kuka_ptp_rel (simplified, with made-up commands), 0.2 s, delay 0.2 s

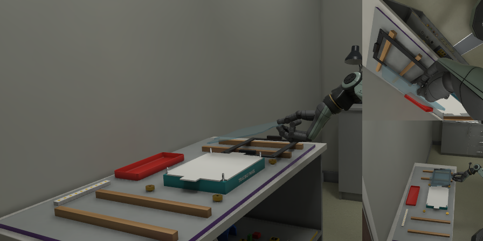R joints 72 5 95 45 -71 119, 427 -481 138, 97 -26 0, 0 0 -100, 0, tips 20 47 148, 30 63 149, 8 63 148, -13 40 81. Torso joints 709. Base. Camera 453 877 370, 22 -96 -15, -97 -22 -6

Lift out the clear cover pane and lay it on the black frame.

PTP_REL {A1 2.71, A2 5.00, A3 -7.66, A4 1.54, A5 -0.22, A6 -3.98}
